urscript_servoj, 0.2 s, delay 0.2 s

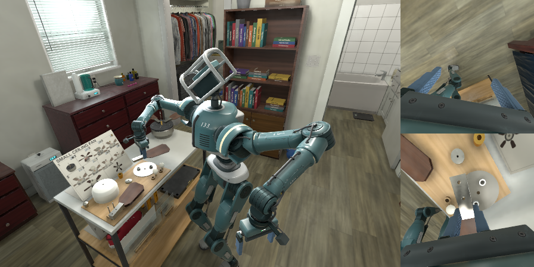R joints 84 73 -93 123 -97 84 42, 365 -305 151, 1 -1 -100, 14 -99 1, 26. L joints 46 128 -63 120 109 -69 75, 210 528 231, 1 -1 -100, 99 -16 1, 110. Torso joints 432. Base. Camera 559 822 906, -41 -77 -49, -87 49 -4
servoj([1.4597, 1.2783, -1.6150, 2.1508, -1.6950, 1.4643, 0.7380]) # right
rq_move(194) # right
servoj([0.8024, 2.2408, -1.0955, 2.0878, 1.9039, -1.2070, 1.3066]) # left
rq_move(0) # left
set_torso([0.432])
set_base([0.000, 0.000, 0.0000])

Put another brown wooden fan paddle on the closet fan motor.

servoj([1.4201, 1.6492, -1.6035, 2.2806, -1.6907, 1.4274, 0.6802]) # right
rq_move(255) # right
servoj([0.8025, 2.2414, -1.0964, 2.0882, 1.9033, -1.2063, 1.3063]) # left
